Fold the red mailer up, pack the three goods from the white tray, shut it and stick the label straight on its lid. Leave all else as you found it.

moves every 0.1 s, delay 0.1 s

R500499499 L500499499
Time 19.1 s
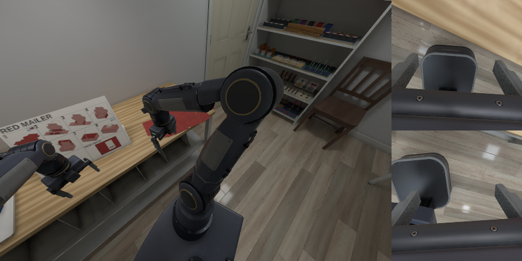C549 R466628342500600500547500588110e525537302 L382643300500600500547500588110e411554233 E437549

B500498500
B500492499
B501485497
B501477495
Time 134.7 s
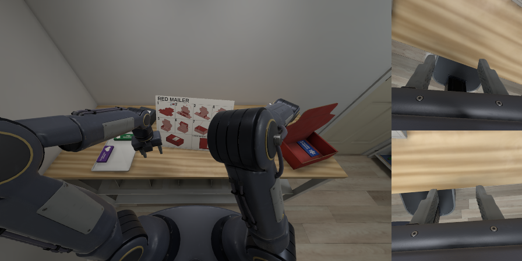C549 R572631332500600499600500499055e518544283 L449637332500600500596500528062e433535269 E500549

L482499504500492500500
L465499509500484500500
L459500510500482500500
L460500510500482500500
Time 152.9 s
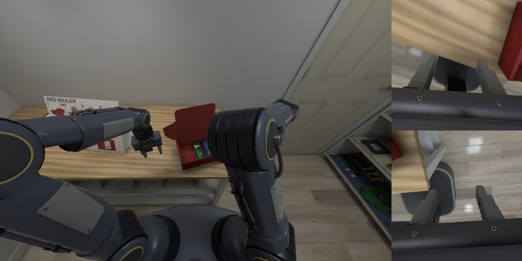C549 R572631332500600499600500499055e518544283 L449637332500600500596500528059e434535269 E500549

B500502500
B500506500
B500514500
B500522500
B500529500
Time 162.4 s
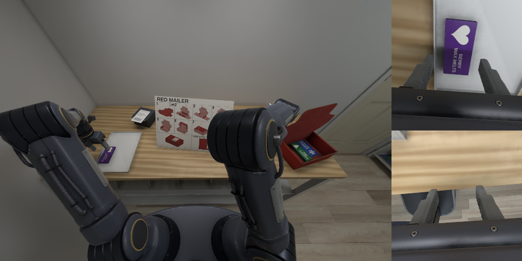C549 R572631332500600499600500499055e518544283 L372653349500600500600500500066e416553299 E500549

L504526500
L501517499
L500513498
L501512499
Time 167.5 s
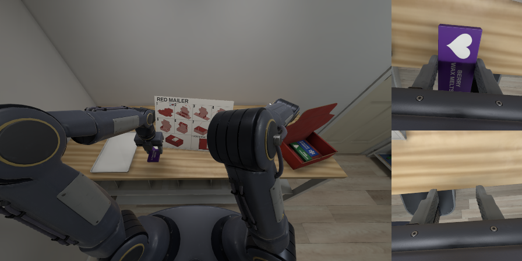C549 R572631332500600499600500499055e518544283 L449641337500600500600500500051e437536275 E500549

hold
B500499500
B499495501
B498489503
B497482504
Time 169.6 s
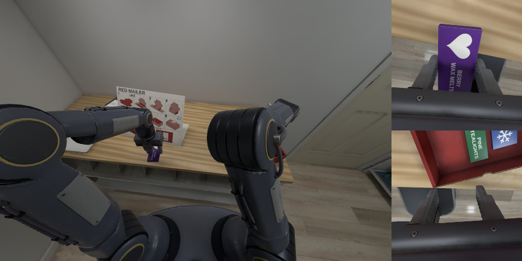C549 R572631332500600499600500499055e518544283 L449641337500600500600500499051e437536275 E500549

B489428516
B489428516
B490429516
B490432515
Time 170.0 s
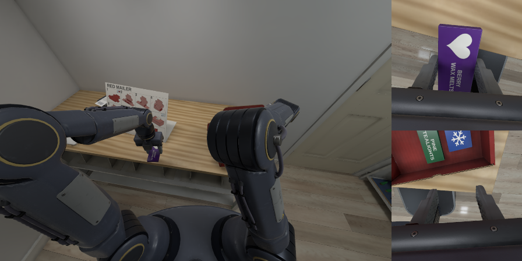C549 R572631332500600500600500499055e518544283 L449641337500600500600500499051e437536275 E500549

B490434514
B490437514
B491441513
B492446512
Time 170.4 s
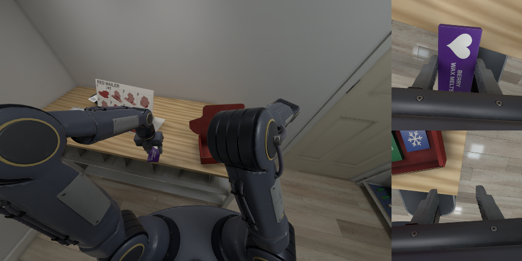C549 R572631332500600499600500499055e518544283 L449641337500600500600500499051e437536275 E500549

B492448511
B493453510
B494458509
B494464508
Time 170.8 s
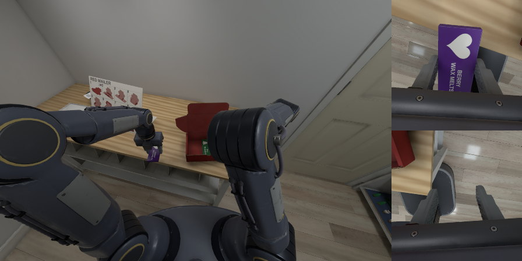C549 R572631332500600500600500499055e517544283 L449641337500600500600500499051e436536275 E500549

B495470507
B496475506
B497480505
B498486503
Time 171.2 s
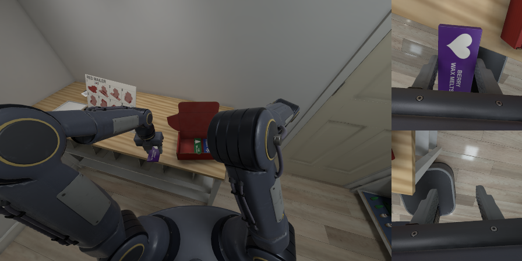C549 R572631332500600499600500499055e518544283 L449641337500600500600500499051e437536275 E500549

B499492501
hold
hold
hold
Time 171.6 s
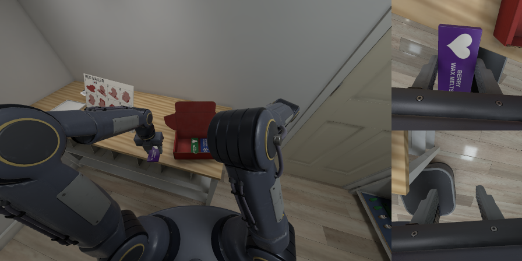C549 R572631332500600499600500499055e518544283 L449641337500600500600500499051e437536275 E500549

hold
hold
L517500511
L533501524
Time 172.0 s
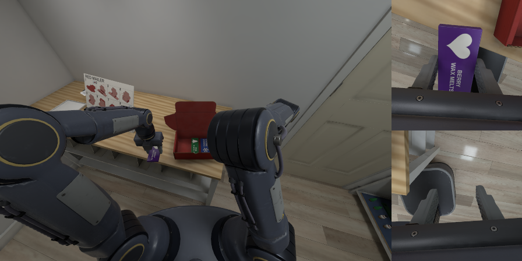C549 R572631332500600500600500499055e518544283 L450641338500600500600500500051e437536275 E500549

L539501529
L540500528
L539500528
L539501528
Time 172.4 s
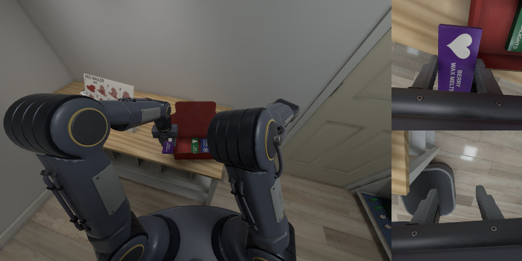C549 R572631332500600500600500499055e518544283 L467641350500600499600500499051e448539286 E500549

L540501528
L535501525
L522500515
hold
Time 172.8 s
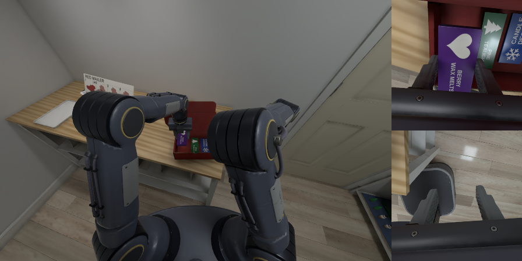C549 R572631332500600500600500499055e518544283 L483642361500600500600500499051e459545296 E500549

L500499499
hold
L500499499500499500500
hold
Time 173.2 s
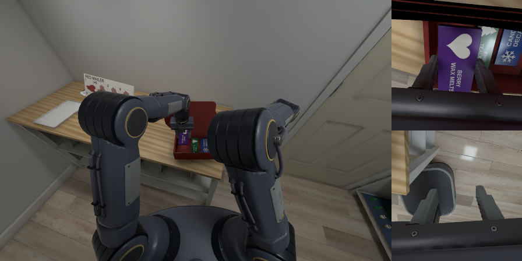C549 R572631332500600499600500499055e518544283 L483642362500600500600500500051e461545297 E500549

L499506501
L499518503
L500527504500501500500
L500530503
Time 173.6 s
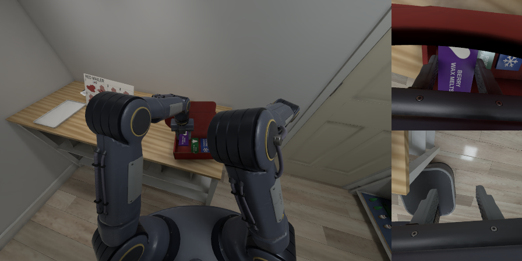C549 R572631332500600499600500499055e518544283 L483648363500600500600500500051e461547299 E500549

L500529501
L499529499
L499525499
L500518499
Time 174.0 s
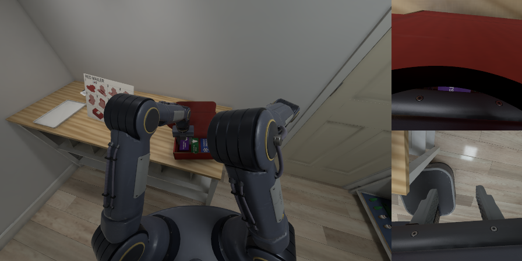C549 R572631332500600500600500499055e518544283 L483661363500600500600500499051e464552305 E500549

L500512499
L500510499
L500508499500501500510
L500503499500501500507
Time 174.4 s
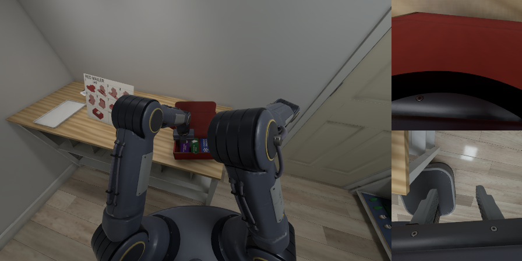C549 R572631332500600499600500499055e518544283 L483667363500600500600500499051e465555308 E500549

hold
hold
hold
hold
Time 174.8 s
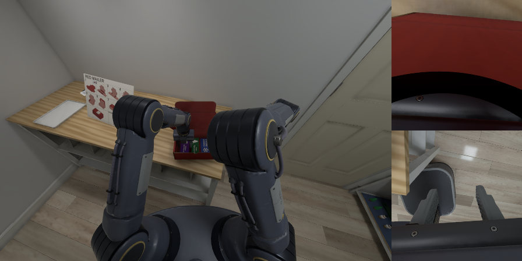C549 R572631332500600499600500499055e518544283 L483667363500600500600500499058e465555308 E500549

hold
hold
L500487499
L500466498
L500450497
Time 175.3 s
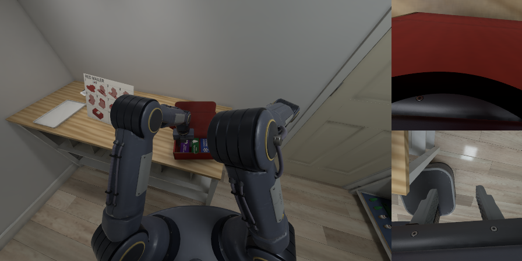C549 R572631332500600499600500499055e518544283 L483663363500600500600500499058e465554307 E500549

L499445496e493480475
L500452486
L500465469
L499479468
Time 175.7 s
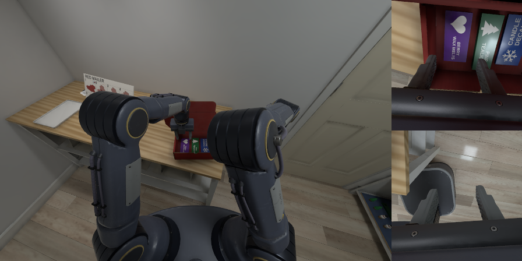C549 R572631332500600499600500499055e518544283 L483642359500600500600500499058e461545296 E500549

L500491483
L500499496
hold
L500499499
